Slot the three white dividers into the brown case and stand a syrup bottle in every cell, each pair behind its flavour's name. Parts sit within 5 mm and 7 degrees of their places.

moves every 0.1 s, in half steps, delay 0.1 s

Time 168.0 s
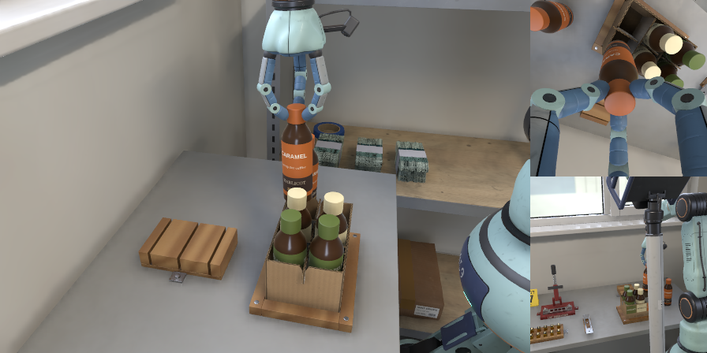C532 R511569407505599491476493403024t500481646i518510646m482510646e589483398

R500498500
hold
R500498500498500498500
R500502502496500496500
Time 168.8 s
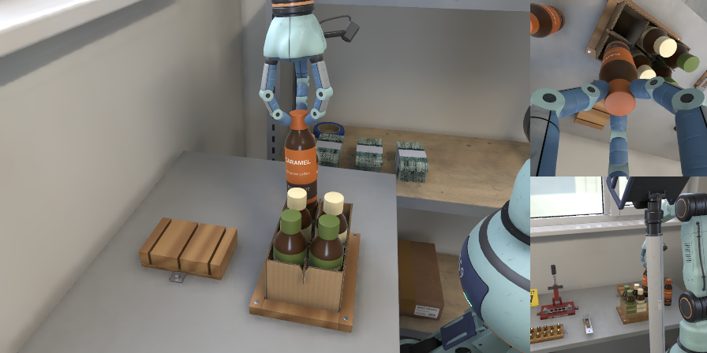C532 R511572407507599487476489403024t500481646i518510646m482510646e587484398

R500506500
R498504506
R497500510
R500502504502500502500
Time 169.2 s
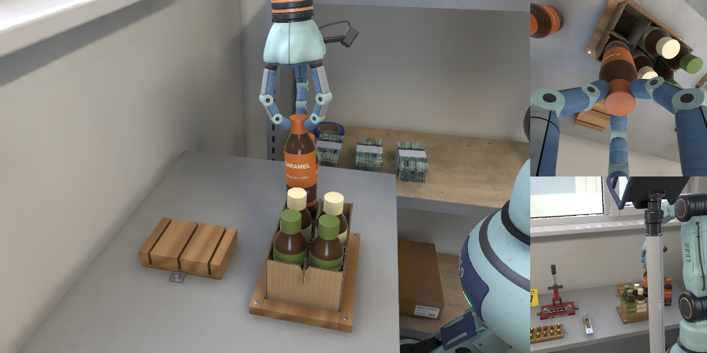C532 R510573408507599487476489403024t500481646i518510646m482510646e586484399

R506508496504500502500
R507512490506500504500
R507516488506500504500
R505522488506500504500
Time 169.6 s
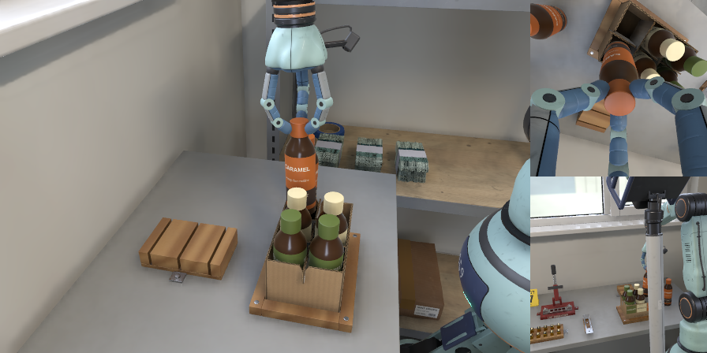C532 R511576407505599490476492403024t500481646i518510646m482510646e588483398

R505530488506500504500
R505546488506500504500
R505562490506500504500
R504564494i479488487m522488487
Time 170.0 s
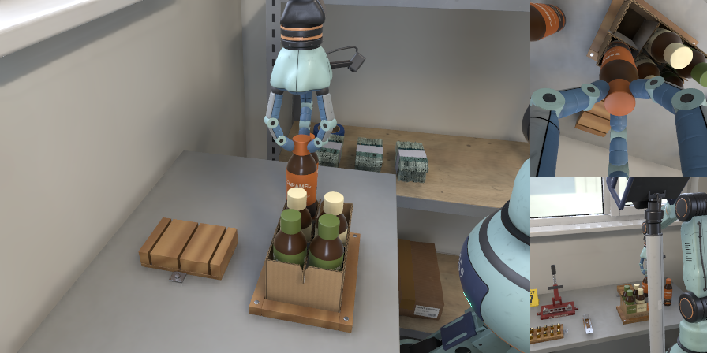C532 R512585404503600495477496403024t500481646i518510646m482510646e587484397

R502558500
R502540502
R500520500
hold
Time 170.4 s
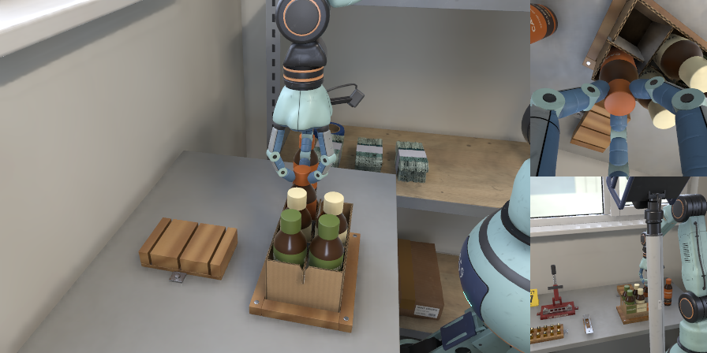C532 R512596404502600496477497403024t500481646i518510646m482510646e582485398

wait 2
R500500500t500512494i483491491m517491491
Rt500504498i494497497m506497497
Rt500499500i501500500m499500500
Rt500497500i503501500m497502500
Rt500496500i503502500m497502500
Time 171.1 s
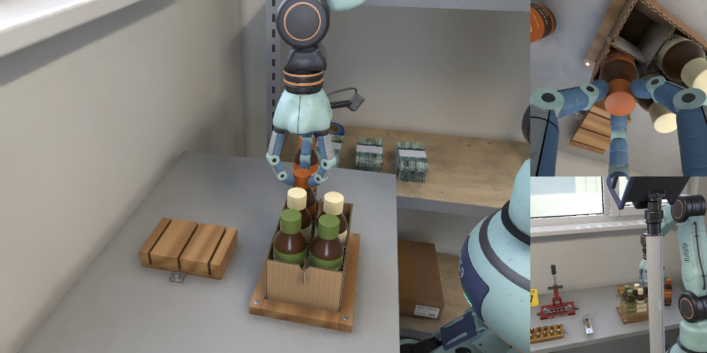C532 R512596404502600496477497403028t500480646i520511646m481511646e582485398

hold
hold
hold
R500498502t500496500i503501500m497501500
R500482502t500495500i504502500
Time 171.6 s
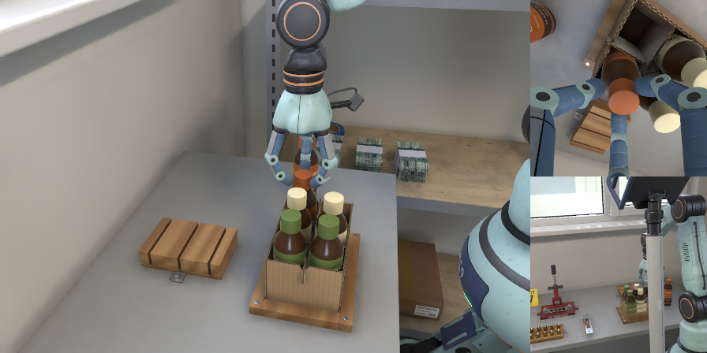C532 R512597404502600496477497403034t500477646i522513646m478513646e582485398

R502466508i504502500m497501500
R506460532502500502500m498501500
R507464560i499500500
R511472588502500500500i499499500
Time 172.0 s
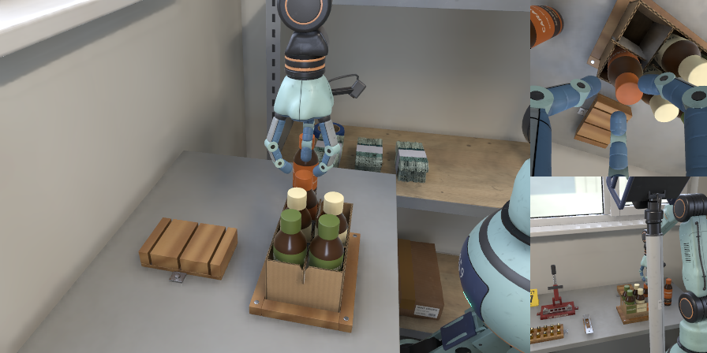C532 R513589409501600497477497403042t500472646i526515646m475514646e587483398

R513480601504502500500
R513490603504500502500
R513500595504500502500
R510506574
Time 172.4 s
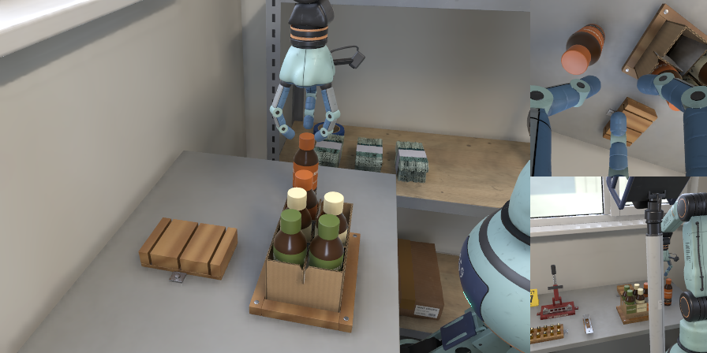C532 R516586430500600498476498403042t500472646i525514646m475514646e587484401

R505510548
R501508522
hold
R502500500502500500500
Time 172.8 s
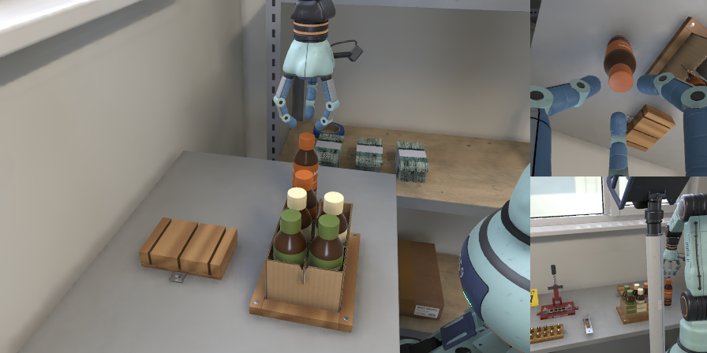C532 R517587439500600499476499403042t500472646i525514646m475514646e585485403

hold
R500504500
R502518496
R504532494
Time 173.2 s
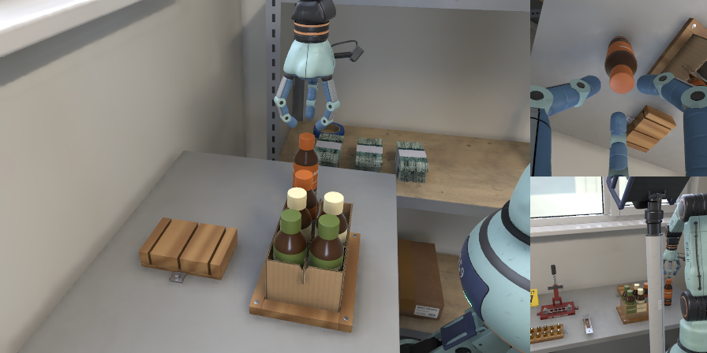C532 R517588439500600500476500403042t500472646i525514646m475514646e585485403

R502538496t500504499i494497498m505497498
R500536500t500502500i497499500m503499500
R500526500t500504499i493497498m506497498
R502514500t500500501i500500501m500500501
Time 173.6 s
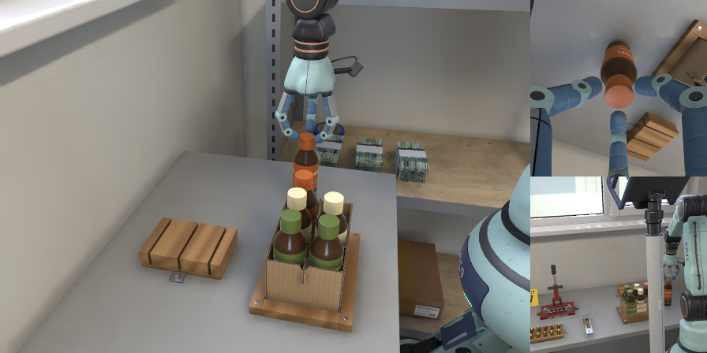C532 R518596438500600500476500403035t500474646i522513646m478513646e582486405

R502506500t500505499i493496498m506496498
R500502500t500511496i487492494m513492494
Rt500499501i502501501m498501501
Rt500497502i503502502m497502502
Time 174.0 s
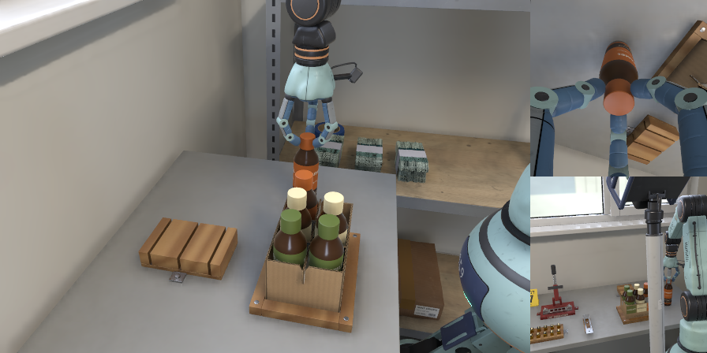C532 R518597438500600500476500403026t500479645i517510644m481510644e581486405

Rt500503499i495497498m506497498
Rt500512495i484491493m516491493
Rt500517492i479488488m522487488
Rt500512495i483491491m517491491
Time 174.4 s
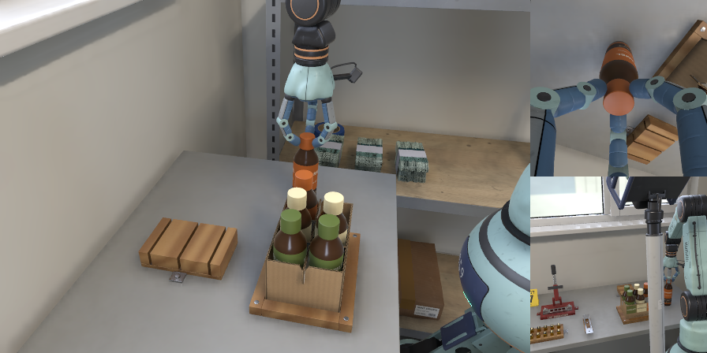C532 R518597438500600500476500403025t500480645i517509645m481510645e581486405

Rt500511495i484492492
R502488500
R502468498i484492491m517491491
R509444485500500502500t500513494i482491490m518490490
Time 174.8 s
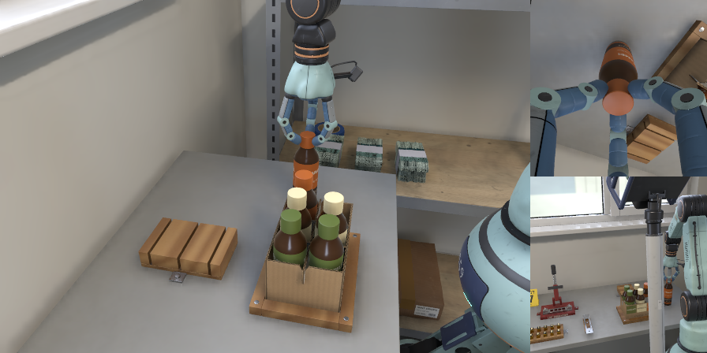C532 R518594438500600500476500403024t500480645i517509645m482510645e583485404

R520422469498500504500i481490489m519490489
R530412452496500504500
R535414438496500506500
R536424428496500506500
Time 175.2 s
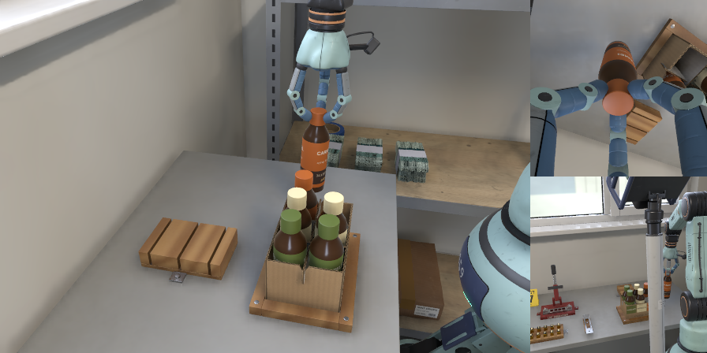C532 R524577428496600498476498403024t500480645i517509645m482510645e599481396

R536434418494498506500
R531454412494498506500
R521476409494500504500
R508496421496500502500
